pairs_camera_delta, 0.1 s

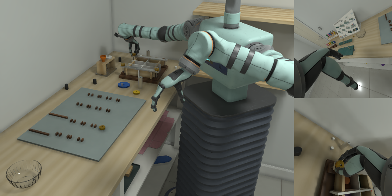R -89 -298 2096, -4 90 44, 72 -27 63, 20, tips 13 23 104, 20 55 105, 5 55 105. L 65 16 948, -2 88 48, 91 -19 38, 81, tips 13 10 103, 18 -89 104, 3 -90 105. Base. Camera 828, 2 -88 -48

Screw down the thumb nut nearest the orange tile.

R: position x=+0 y=+0 z=+0 rotation rx=+0.0 ry=-3.9 rz=-2.2 grip=-14 thumb thumb_x=+0 thumb_y=+4 thumb_z=-1 index index_x=+0 index_y=-2 index_z=-1 middle middle_x=+0 middle_y=-2 middle_z=-1 | L: position x=+0 y=+1 z=+0 rotation rx=+0.1 ry=+0.0 rz=+0.0 | base forward=+0 left=+0 turn_left=+0.0
